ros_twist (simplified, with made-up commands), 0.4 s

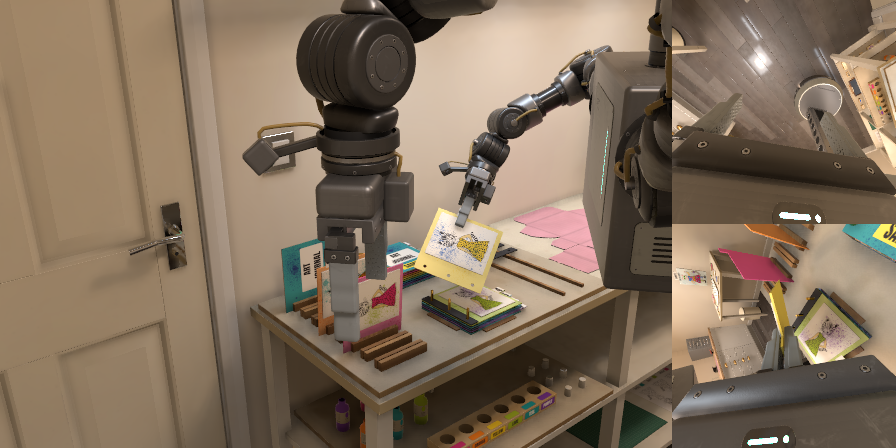R 365 -394 982, 25 75 -61, 19 -66 -73, 4. L 384 501 1247, 0 0 -100, 0 -100 0, 110. Base. Camera 258 1029 1521, 25 -90 -35, -97 -25 -4

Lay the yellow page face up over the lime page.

right_twist: {linear: {x: -0.052, y: 0.003, z: -0.081}, angular: {x: 0.58, y: -0.02, z: -0.46}}
right_gripper: {position: 0.000}
left_twist: {linear: {x: 0.000, y: 0.000, z: 0.000}, angular: {x: 0.00, y: 0.00, z: 0.00}}
left_gripper: {position: 0.110}
cmd_vel: {linear: {x: 0.000, y: 0.000}, angular: {z: 0.000}}
